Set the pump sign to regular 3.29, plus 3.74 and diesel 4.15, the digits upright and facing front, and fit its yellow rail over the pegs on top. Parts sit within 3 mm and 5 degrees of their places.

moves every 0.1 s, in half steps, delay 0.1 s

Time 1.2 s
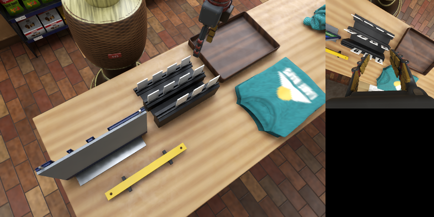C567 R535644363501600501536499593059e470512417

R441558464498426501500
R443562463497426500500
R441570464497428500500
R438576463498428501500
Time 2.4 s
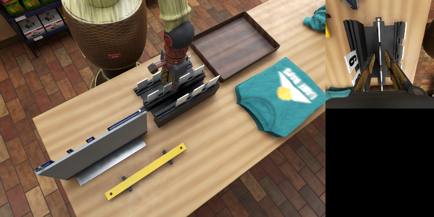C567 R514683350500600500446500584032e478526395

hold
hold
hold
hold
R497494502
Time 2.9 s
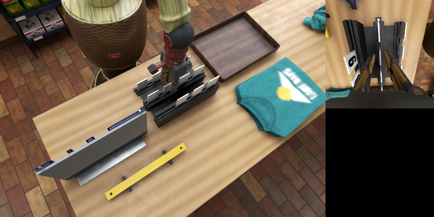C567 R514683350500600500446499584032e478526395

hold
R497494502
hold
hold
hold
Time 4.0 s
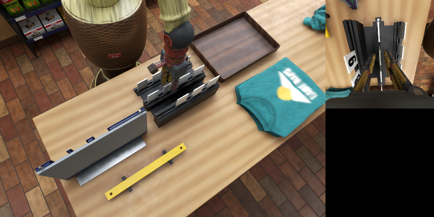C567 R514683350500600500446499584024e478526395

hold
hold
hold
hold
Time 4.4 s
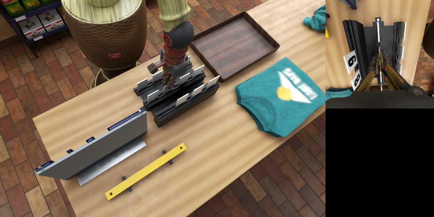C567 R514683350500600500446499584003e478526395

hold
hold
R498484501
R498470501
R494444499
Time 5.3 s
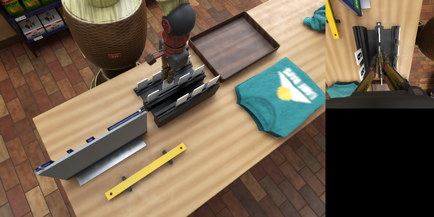C567 R511664347500600500446500584003e469517404

R449412448
R442422438
R439428433
R434438430
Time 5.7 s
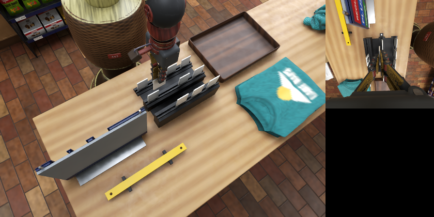C567 R500648335500600501446500584003e461513406

R431444426
R429450423
R428454422
R426460423
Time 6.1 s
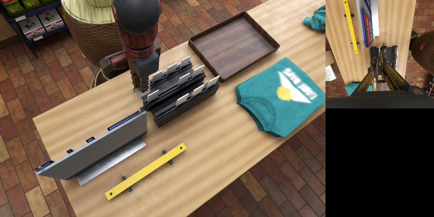C567 R487638319500600501446499584003e456513403

R425464421
R425470421
R426472420
R430478425
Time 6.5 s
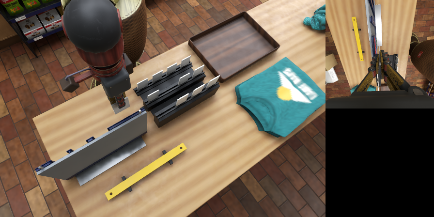C567 R472632303500600501446499584003e452515394

R436484433
R451492449
R464496464
R479500481
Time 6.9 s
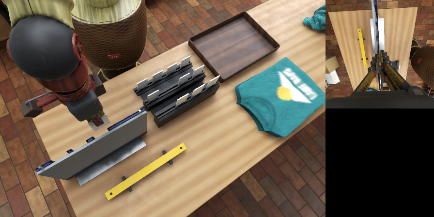C567 R461630291500600501446499584003e449518387

R488500491
hold
hold
hold
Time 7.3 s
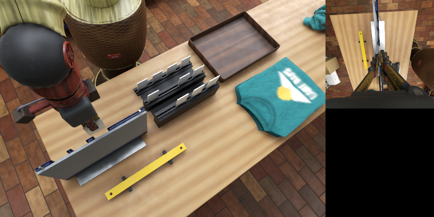C567 R460631290500600500446499584003e449519386

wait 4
R502506499
R503514498
R503522498
R502522499
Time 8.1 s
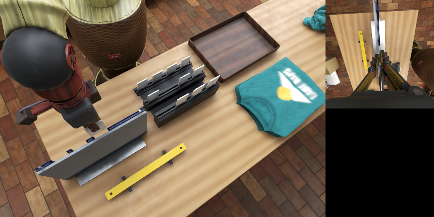C567 R461633289500600501446499584003e449520384

R500520503
R498516504
R498516504
R498520501
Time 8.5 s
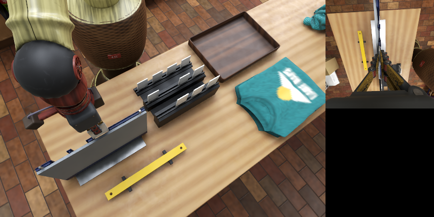C567 R461638289500600501446499584003e449521383

R498532501
R498538501
R500534503
R500522503499500498522
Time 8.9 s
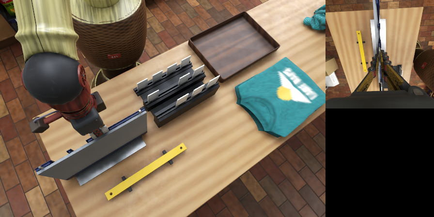C567 R461645289500600501446499584003e450524380

hold
R498500501
R498496501
hold
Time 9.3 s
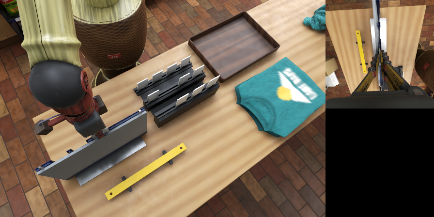C567 R461647289500600500446500584007e450524379

hold
hold
hold
hold
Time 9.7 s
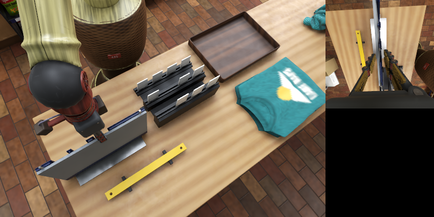C567 R461647289500600500446500584028e450524379

hold
R500484503
R502470506
R512458523
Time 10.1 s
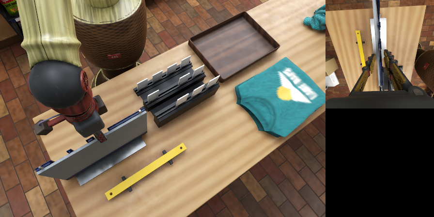C567 R461645289500600500446500584028e450523381

R525458544
R541466569
R552480588
R559496598
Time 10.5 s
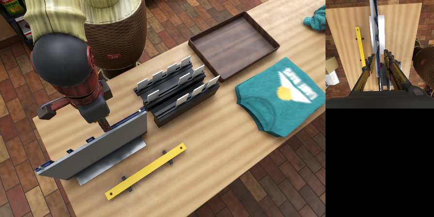C567 R467639299500600500446500584028e452517392

R562506598
R561516597
R560522595
R558526596
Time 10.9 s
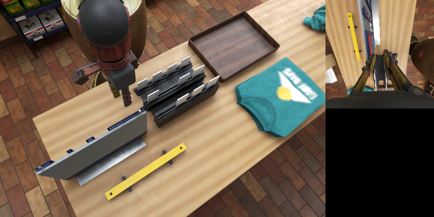C567 R480641319500600499446500584028e455513404

R557530597
R557532595
R556538593
R556540590
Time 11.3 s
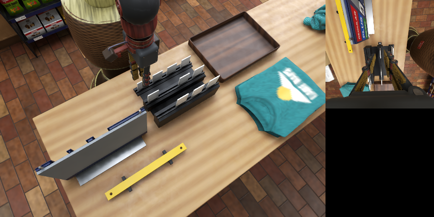C567 R492647338499600500446500584028e457512412

R555544591
R553548590
R552552588
R553558585
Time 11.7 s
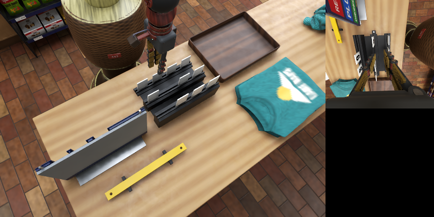C567 R504657356499600500446500584028e462513415

R550564582500500497500
R547572577
R541578569e563530478
R532586554e571540468
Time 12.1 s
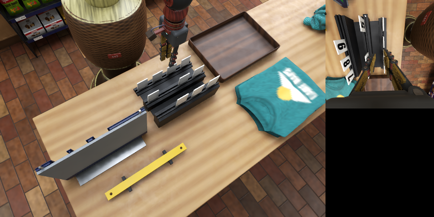C567 R514671372499600499446500584028e472517414

R522590536e572544460
R510580520
R502560509
R497536502
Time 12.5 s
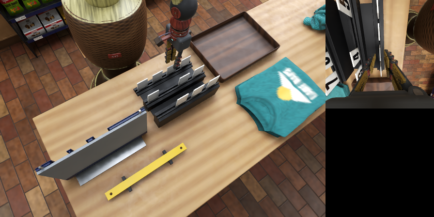C567 R519688378500600500446500584028e484525407

R496518501
R499504498
hold
hold
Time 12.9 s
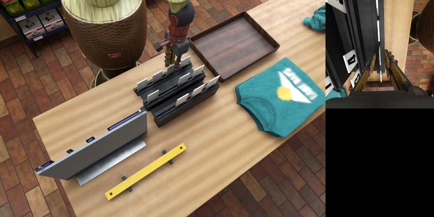C567 R518692378500600500446500584028e485527405

hold
R497498502500500500472
hold
hold
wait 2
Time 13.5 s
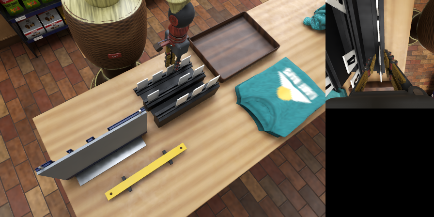C567 R518692378500600500446500584021e485527405

hold
hold
hold
hold
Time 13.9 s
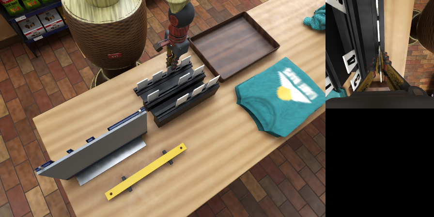C567 R518692378500600500446500584003e485527405

hold
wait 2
R498484501
R497472500
R489458488
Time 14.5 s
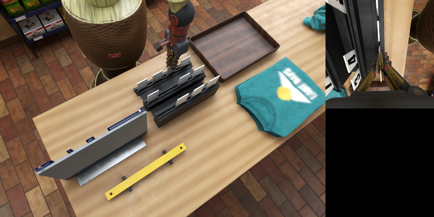C567 R518690378500600500446500584003e484526406

R477450472
R462442451
R450442435
R443442425
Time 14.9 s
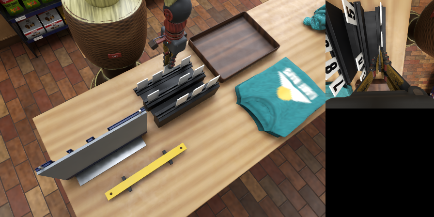C567 R512679369501600500446501584003e474520407

R440444422
R439444421
R439446421
R440446418
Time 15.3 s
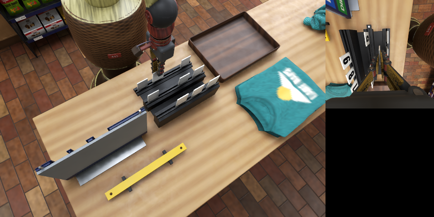C567 R500669353501600500446500584003e464516406

R440446418
R437446417
R437448417
R437450417
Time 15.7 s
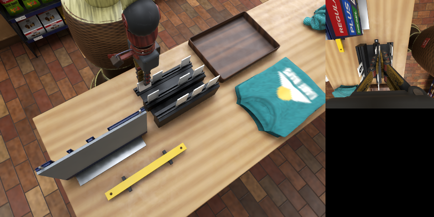C567 R488658336501600500446501584003e458514404

R438450419
R437450417
R437450417
R437452417
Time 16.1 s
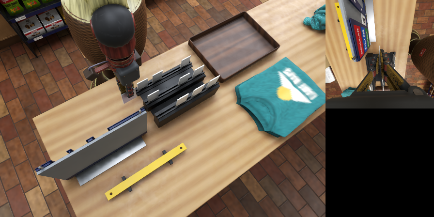C567 R476649320501600500446500584003e453515399

R439452416
R437454417
R436456416
R436456416
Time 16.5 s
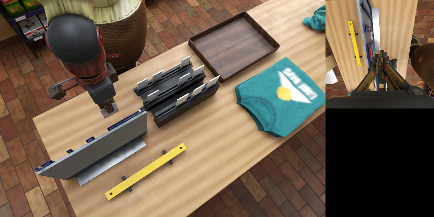C567 R463640302501600500446500584003e449516392

R437458417
R440462422
R448468432
R458478446
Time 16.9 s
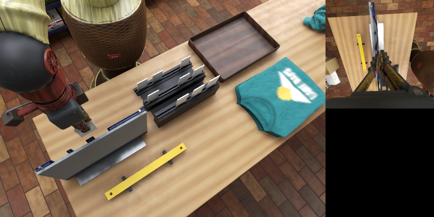C567 R451633286501600500446500584003e445521382

R471488464
R483496480
R493498490
hold
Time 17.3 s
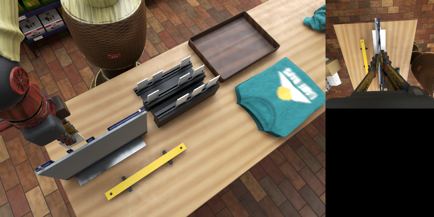C567 R447632280501600500446500584003e444523378

R498498501
R500498503
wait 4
R501496502
hold
hold
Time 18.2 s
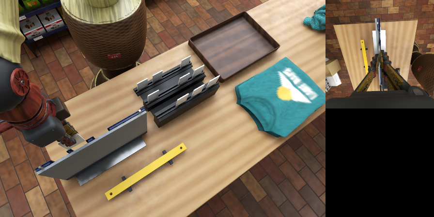C567 R447632280500600500446500584003e444523378

hold
R500508503
R500518503
R500524503
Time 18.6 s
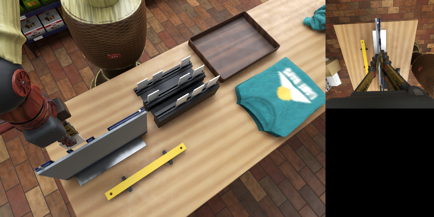C567 R447634280500600500446500584003e444524378

R500520503
R500518503
R500520503
R500530503
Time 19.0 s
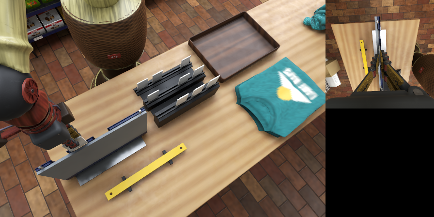C567 R447639280500600500446500584003e444525376

R500540503
R501538502
R501526502500500500522
hold
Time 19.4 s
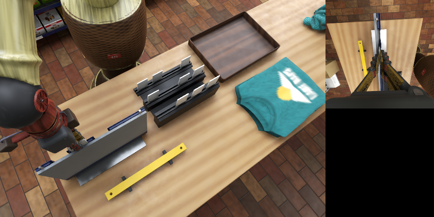C567 R447646280500600500446500584003e444527373

R500500503
hold
hold
hold
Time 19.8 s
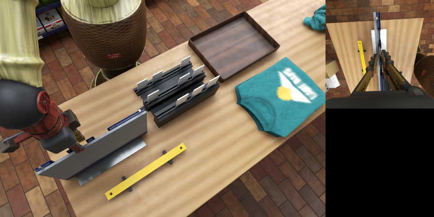C567 R447647280500600500446500584021e444527373

hold
hold
hold
hold
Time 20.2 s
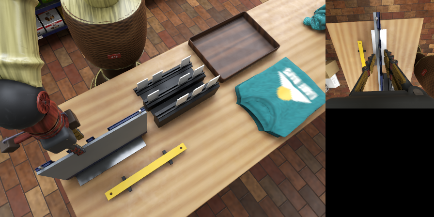C567 R447647280500600500446500584028e444527373

hold
R500484503
R502470506
R513452518
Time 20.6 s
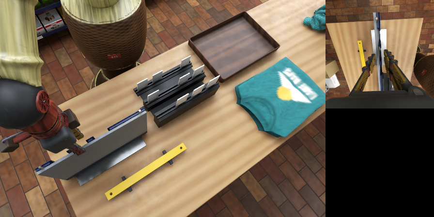C567 R448644280500600500446500584028e444526374

R529444536
R548450559
R562464578
R572482588500500500500
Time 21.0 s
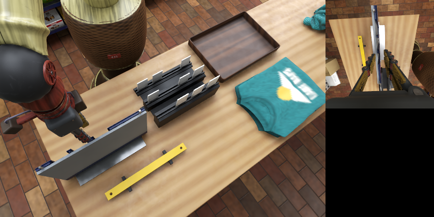C567 R456636291500600500446501584028e447519385

R575496589
R575510589
R572520588
R571528587
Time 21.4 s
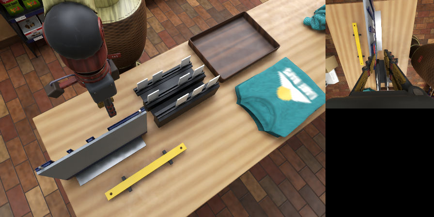C567 R472637308500600499446501584028e452514398

R568536586
R566544583
R564554580
R560564575
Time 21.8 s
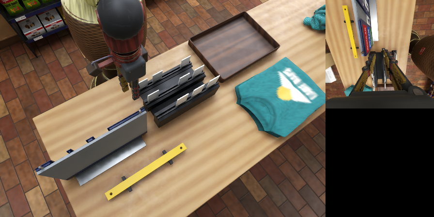C567 R486646325500600499446500584028e456513404

R555572569
R547582560
R539592550
R526600535
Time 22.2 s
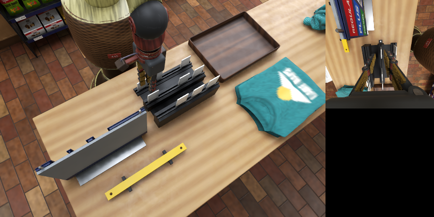C567 R496663337499600500446500584028e463517401

R515598521
R504582509
R498560504
R497536502
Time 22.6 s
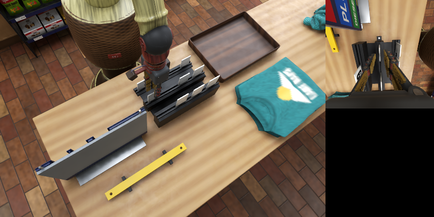C567 R499680340500600500446500584028e469525392

R498518501
R498506501
hold
hold
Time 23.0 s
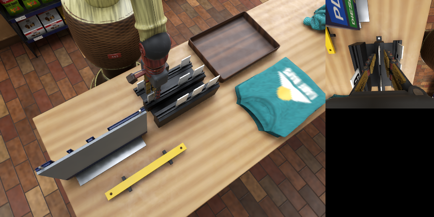C567 R499683340500600500446500584028e470526391

hold
hold
hold
R496496501
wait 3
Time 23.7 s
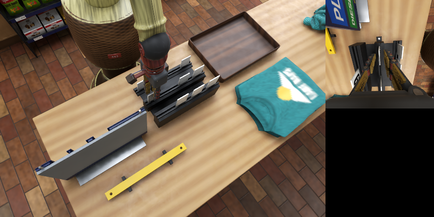C567 R498683340500600500446500584028e470526391

R498498501500500500472
hold
hold
hold
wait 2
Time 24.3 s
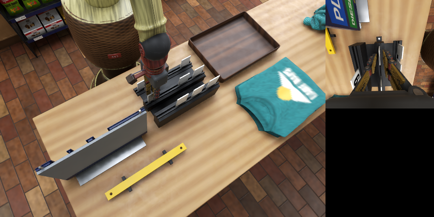C567 R498683340500600500446500584013e470526391

hold
hold
hold
hold
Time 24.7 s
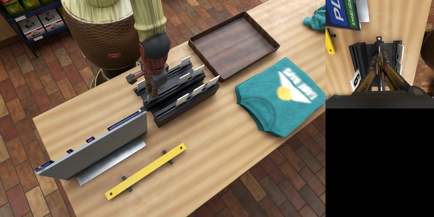C567 R498683340500600500446500584003e470526391

R497484502
R494468499
R486446488
R472434476
R456424458
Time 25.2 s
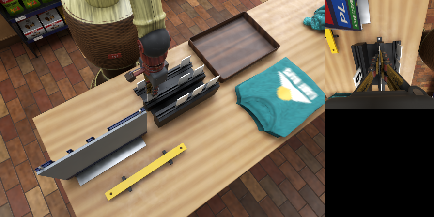C567 R497676338500600499446501584003e466522395

R444422444
R437420434
R435424431
R432428431
